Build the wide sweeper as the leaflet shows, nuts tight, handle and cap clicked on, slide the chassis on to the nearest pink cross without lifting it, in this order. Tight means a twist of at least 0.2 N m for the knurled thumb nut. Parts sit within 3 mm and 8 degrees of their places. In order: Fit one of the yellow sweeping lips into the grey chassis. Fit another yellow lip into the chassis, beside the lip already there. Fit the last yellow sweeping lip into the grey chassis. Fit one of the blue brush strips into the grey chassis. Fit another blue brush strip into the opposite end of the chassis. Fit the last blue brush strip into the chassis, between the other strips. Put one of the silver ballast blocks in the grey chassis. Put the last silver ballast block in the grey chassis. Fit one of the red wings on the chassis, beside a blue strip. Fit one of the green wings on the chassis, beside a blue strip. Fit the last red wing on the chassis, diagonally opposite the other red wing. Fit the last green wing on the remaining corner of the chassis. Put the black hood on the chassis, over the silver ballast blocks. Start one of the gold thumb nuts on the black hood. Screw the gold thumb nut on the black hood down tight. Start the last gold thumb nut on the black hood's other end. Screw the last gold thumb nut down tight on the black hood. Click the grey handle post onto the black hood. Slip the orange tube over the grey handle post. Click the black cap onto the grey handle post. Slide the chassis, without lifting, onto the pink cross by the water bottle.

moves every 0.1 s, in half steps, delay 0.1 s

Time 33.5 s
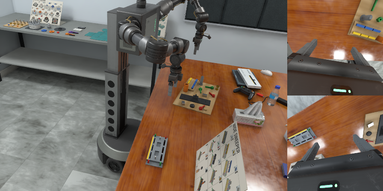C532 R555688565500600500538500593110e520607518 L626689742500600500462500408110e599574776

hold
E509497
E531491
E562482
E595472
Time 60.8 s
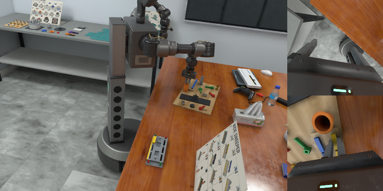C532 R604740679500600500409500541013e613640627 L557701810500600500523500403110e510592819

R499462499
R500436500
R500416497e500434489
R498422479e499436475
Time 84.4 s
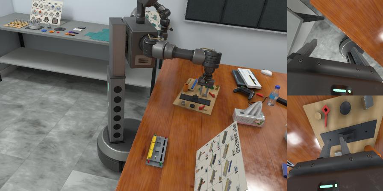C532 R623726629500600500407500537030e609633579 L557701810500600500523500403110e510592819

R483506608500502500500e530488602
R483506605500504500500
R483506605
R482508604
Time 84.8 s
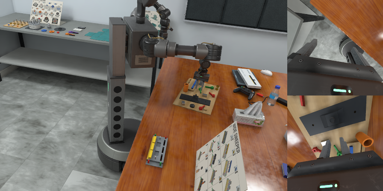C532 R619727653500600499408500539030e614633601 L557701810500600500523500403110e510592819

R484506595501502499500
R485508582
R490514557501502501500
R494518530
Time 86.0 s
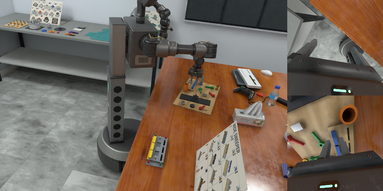C532 R616734674499600500409500541030e614639620 L557701810500600500523500403110e510592819

R500528500
R500520500
R499510499
R499504499
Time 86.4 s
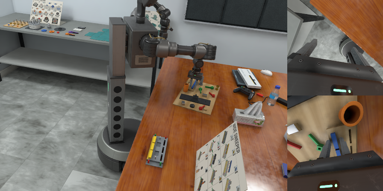C532 R616739674499600500409500541030e614643620 L557701810500600500523500403110e510592819

hold
R500500500500500500470
hold
hold
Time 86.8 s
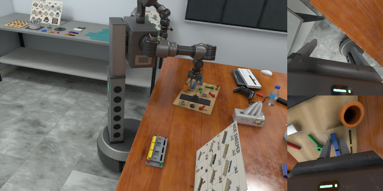C532 R615740674499600500409500541015e614643620 L557701810500600500523500403110e510592819

hold
hold
hold
R500484500
R500464497
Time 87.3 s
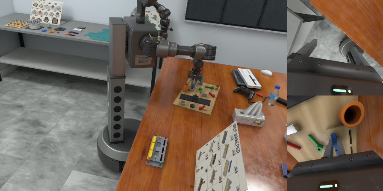C532 R616739674499600500409500541013e614642620 L557701810500600500523500403110e510592819

R501446490
R504438476
R508450445500498500500
R513470416500496500500e499468419
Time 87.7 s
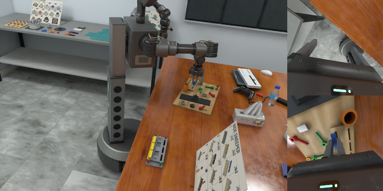C532 R616728671500600500409500541013e614636616 L557701810500600500523500403110e510592819

R517482398
R518488391500498500500
R518492391500496500500
R518494393
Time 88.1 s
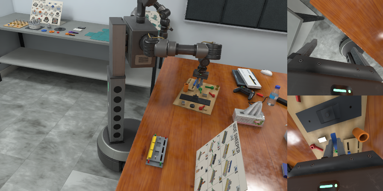C532 R620724646500600501408500539013e612631591 L557701809500600500523500403110e510592819

R517496392499498501500e472490407
R514498392499496501500e468490415
R511498392e462496412
R509500391499498499500e458498414
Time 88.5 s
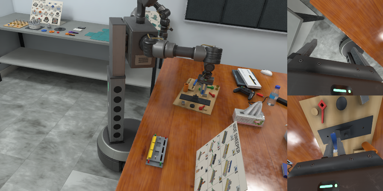C532 R623724622499600500407499536013e605629570 L557701810500600500523500403110e510592819

R504502391499496499500e452500414
R497500390e448500418
R491500390500498500500
R487500391500498500500
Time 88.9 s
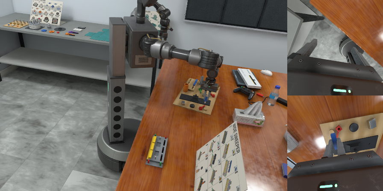C532 R623724601500600500406500534013e597629556 L557701810500600500523500403110e510592819

R478502392500496500500
R471502393
R466502396499498499500
R462502398499496499500
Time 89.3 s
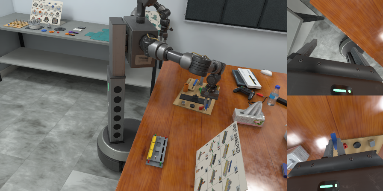C532 R618724578500600501405500532013e582631540 L557701810500600500523500403110e510592819

R455504399
R450504404499498501500
R443504405499496501500
R439506410
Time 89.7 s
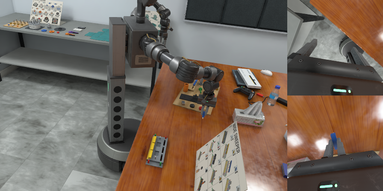C532 R608725557500600500405500530013e563635527 L557701810500600500523500403110e510592819

R435506414500498500500
R430508417500496500500
R424508420
R418508423499498501500e402510482
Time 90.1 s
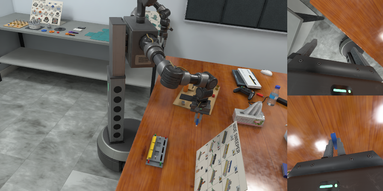C532 R594726538500600501404500527013e543640519 L557701810500600500523500403110e510592819

R416508432499498501500e408490487
R410508435500496500500e409472491
R410508440499496499500e414462498 Le497504503
R408508443
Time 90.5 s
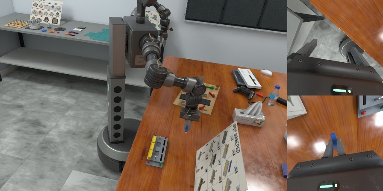C532 R573729522500600500403500525013e517636516 L557701810500600500523500403110e510592819

R404510448500498500500
R405512455500496500500
R408518457
R421518464500498500500e438496513
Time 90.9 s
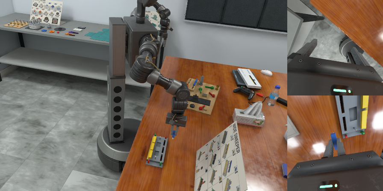C532 R552731511500600500403500523013e500632519 L557701810500600500523500403110e510593819

R447522478e461510510
R473526491e483508503
R490518496e497504500
Re500502500
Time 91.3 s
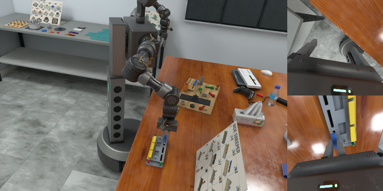C532 R545736508500600500402500522013e495633520 L557701810500600500523500403110e510592819

hold
hold
hold
hold
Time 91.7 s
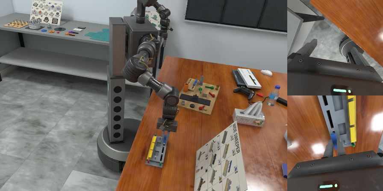C532 R545736508500600500402500522013e495634520 L557701810500600500523500403110e510592819

R500508500500498500500
R500514500
R500516500
R500516500
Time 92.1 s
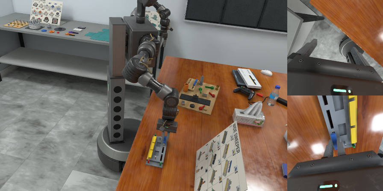C532 R545738508500600500402500521013e495634519 L557701810500600500523500403110e510592819

R500520500
R500520500
R500512500
hold
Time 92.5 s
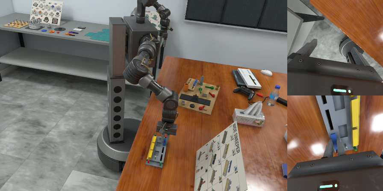C532 R545742508500600500402500521013e497636519 L557701810500600500523500403110e510592819

hold
hold
hold
R500502500500500500511
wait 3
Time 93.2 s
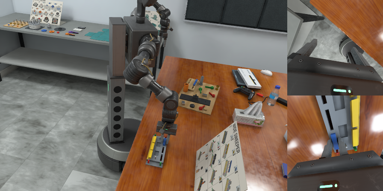C532 R545742508500600500402500521024e497636519 L557701810500600500523500403110e510593819

R500496500
R500482500
R501466501
R513452507
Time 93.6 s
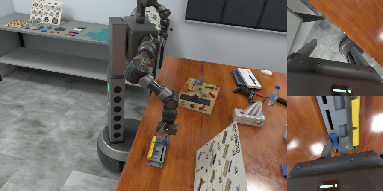C532 R545740508500600500402500521024e496635519 L557701810500600500523500403110e510592819

R530448515e504484498
R557460527500502500500e537500493
R585478536500504500503e565510487
R596490544
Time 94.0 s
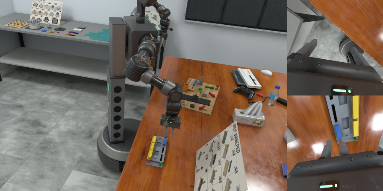C532 R554730512500600500403500522024e503633518 L557701810500600500523500403110e510593819

R598492548500502500500
R595492554500502500500
R594490558500504500500
R590490562
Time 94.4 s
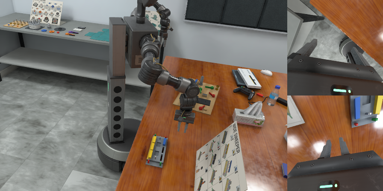C532 R574728523500600500403500524027e522635516 L557701809500600500523500403110e510593819

R587492565500502500500
R584494571500502500500
R579494574500504500503
R572494578
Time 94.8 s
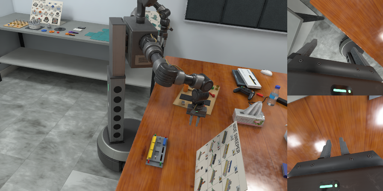C532 R591727536500600500403500526027e538637518 L557701810500600500523500403110e510593819

R569494584500502500500
R565494589500504500500
R561496593e590506538
R554496595500502500500e585502544
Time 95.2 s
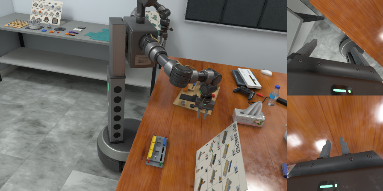C532 R608725556500600499404500529030e562640526 L557701810500600500523500403110e510593819

R550496596501502499500e585492547
R543498601501504501500e585482555
R540498604e585472564
R531498604500502500500e580466570
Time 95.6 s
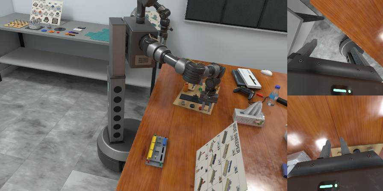C532 R617725575500600500405500531030e576638535 L557701809500600500523500403110e510593819

R526498604e571476567
R519500608501504499500e567486574
R515502610e565484580
R509500610500502500500e560484582
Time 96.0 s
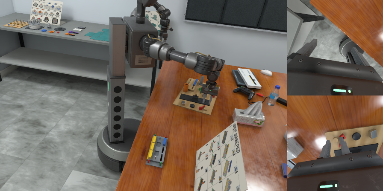C532 R623725597500600500406500533030e592633551 L557701810500600500523500403110e510593819

R503502607500502500500e554496586
R500502610500504500500e549502588
R498502608e544504591
R498502610501502501500e538506594
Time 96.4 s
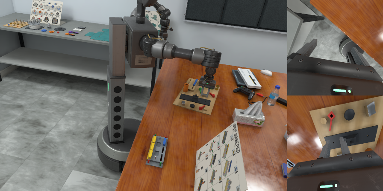C532 R624725624500600499406500535030e607632575 L557701810500600500523500403110e510592819

R498504610503504500500e533506594
R496506609
R495506611500502500500e523496607
R493508606500502500500e515490613
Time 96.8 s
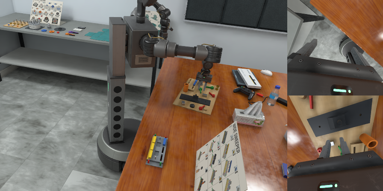C532 R624726645500600500407500537030e612633591 L558701810500600500523500403110e510592819

R496504609501504499500e508496609
R496506609e503506602
R495508608500502500500
R497506602500502500500
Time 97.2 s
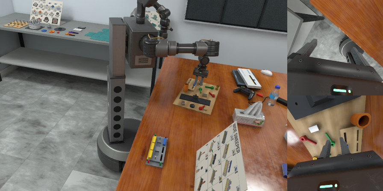C532 R622728668500600500408500539030e614633614 L557701810500600500523500403110e510593819

R496510586500502500500
R497514558501502499500
R498518531
R499514510
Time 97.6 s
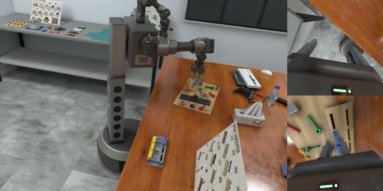C532 R622731687500600500409500541030e612637633 L557701810500600500523500403110e510592819

hold
R501500499
hold
R500500500
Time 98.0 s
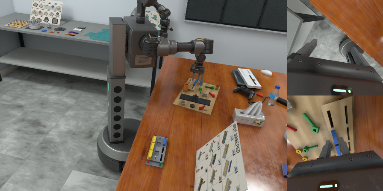C532 R622732688500600500409500541030e612637634 L557701810500600500523500403110e510592819

R500508500
R501518499500502500500
R501526499
R500530500
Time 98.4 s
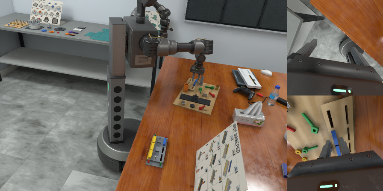C532 R622734688500600500409500541030e612640634 L557701810500600500523500403110e510592819

R499526501
R500520500
hold
R499504499
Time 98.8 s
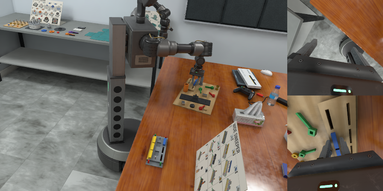C532 R622740688500600500409500542030e611643635 L557701810500600500523500403110e510592819

hold
R500500500500500500470
hold
hold
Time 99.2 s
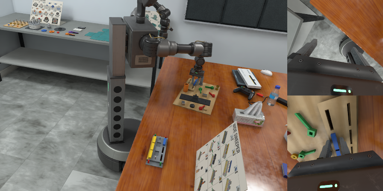C532 R622740688500600500409500542020e611643635 L557701810500600500523500403110e510592819

hold
hold
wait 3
R500484500
R500466497e501468493
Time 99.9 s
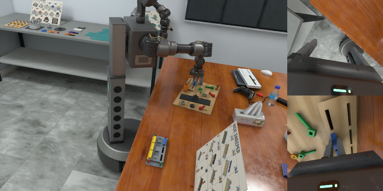C532 R622740688500600500409500541013e611642635 L557701810500600500523500403110e510593819

R501448487
R501442470
R501456441500498500500
R503478412
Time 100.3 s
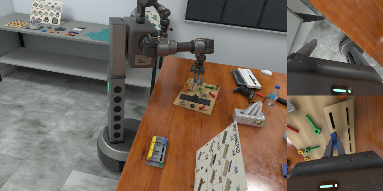C532 R622729684501600500409501541013e613634626 L557701810500600500523500403110e510593819

R504490397500498503500
R504492391500496503500
R504490391e497482395
R504490391499498499500e490482403
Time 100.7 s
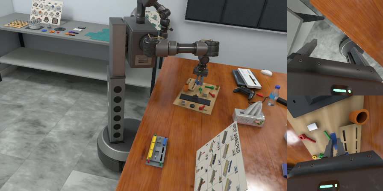C532 R623726661500600500408500539013e614631604 L558701810500600500523500403110e510593819

R502494390499498499500e484486403
R502496390499496501500
R505496389
R505500389500498500500
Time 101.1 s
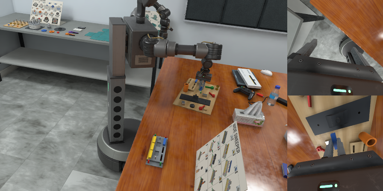C532 R624725638500600500407500537013e610629582 L557701810500600500523500403110e510593819

R502500390500498500500
R500500390500498500500e456496409
R498500391500498500500e454494418
R495500391500496500500
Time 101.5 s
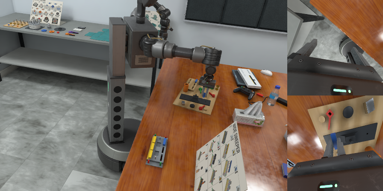C532 R624725614500600500407500536013e600629562 L557701810500600500523500403110e510593819

R491500390
R484502392499498501500
R480500393497498500500
R474500396499498499500
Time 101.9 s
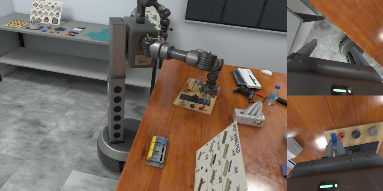C532 R622725590500600500406500533013e587630545 L557701810500600500523500403110e510593819

R467502395500498500500
R461502395500496500500e422508440
R456502398
R450502404
